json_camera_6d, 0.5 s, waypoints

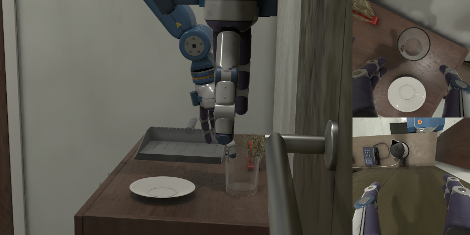R 55 -4 604, -1 98 20, 14 -19 97, 126, tips 0 -75 146, 12 74 147, -12 74 147. L 101 57 1295, 24 93 27, 25 21 -95, 113, tips 0 70 145, 12 -60 147, -12 -60 147. Camera 1229, 1 -98 -20
{"right": {"position": [0.055, -0.004, 0.604], "rotation": [-0.990, -0.037, 0.134, 0.138, -0.195, 0.971], "gripper": 0.126, "thumb": [0.000, -0.075, 0.146], "index": [0.012, 0.074, 0.147], "middle": [-0.012, 0.074, 0.147]}, "left": {"position": [0.101, 0.057, 1.295], "rotation": [0.940, -0.289, 0.181, 0.247, 0.211, -0.946], "gripper": 0.113, "thumb": [0.000, 0.070, 0.145], "index": [0.012, -0.060, 0.147], "middle": [-0.012, -0.060, 0.147]}}

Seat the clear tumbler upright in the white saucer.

{"right": {"position": [0.055, -0.004, 0.604], "rotation": [-0.990, -0.039, 0.133, 0.138, -0.194, 0.971], "gripper": 0.126, "thumb": [0.000, -0.075, 0.146], "index": [0.012, 0.074, 0.147], "middle": [-0.012, 0.074, 0.147]}, "left": {"position": [0.151, 0.042, 1.302], "rotation": [0.875, -0.401, 0.271, 0.367, 0.185, -0.912], "gripper": 0.091, "thumb": [0.000, 0.058, 0.146], "index": [0.012, -0.057, 0.146], "middle": [-0.012, -0.057, 0.146]}}
